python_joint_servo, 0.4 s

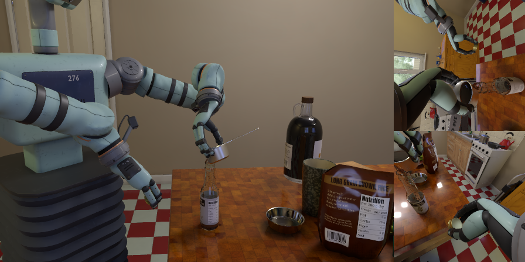R joints 97 41 -100 118 -144 59 -61, 408 28 128, -18 50 -85, 96 -11 -27, 21, tips 14 21 104, 19 55 105, 4 55 105. L joints 42 59 -25 122 94 -81 -10, 467 180 215, 48 8 -87, -17 99 0, 49, tips 13 -8 105, 18 -69 105, 4 -70 105. Torso joints 325. Camera 878 -349 429, -64 73 -25, 75 66 0
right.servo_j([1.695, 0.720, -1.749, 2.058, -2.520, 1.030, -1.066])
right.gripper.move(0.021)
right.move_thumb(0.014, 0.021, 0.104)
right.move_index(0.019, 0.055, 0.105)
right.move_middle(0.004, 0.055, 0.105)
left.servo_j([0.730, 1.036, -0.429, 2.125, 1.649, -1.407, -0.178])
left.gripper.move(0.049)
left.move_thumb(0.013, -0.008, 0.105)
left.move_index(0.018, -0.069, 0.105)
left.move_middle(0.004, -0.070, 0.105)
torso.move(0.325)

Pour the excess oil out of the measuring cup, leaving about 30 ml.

right.gripper.move(0.006)
right.move_thumb(0.015, 0.043, 0.097)
right.move_index(0.017, 0.043, 0.101)
right.move_middle(0.004, 0.047, 0.102)
left.servo_j([0.731, 1.037, -0.430, 2.130, 1.642, -1.408, -0.175])
left.gripper.move(0.034)
left.move_thumb(0.014, -0.026, 0.102)
left.move_index(0.018, -0.058, 0.104)
left.move_middle(0.003, -0.063, 0.104)
